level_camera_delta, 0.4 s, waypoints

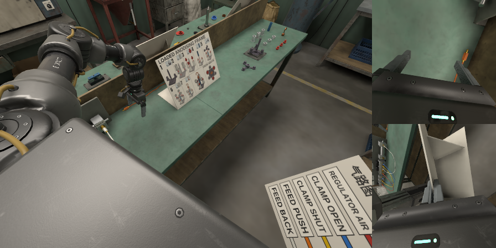R 467 419 -41, -48 79 38, 86 50 7, 3. L -267 653 558, -15 97 -17, -72 1 70, 110. Base. Head 33 55. Camera 739, 0 82 57, 100 0 0

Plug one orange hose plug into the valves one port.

R500499500500500501497 L461521538501499500500 B500500500
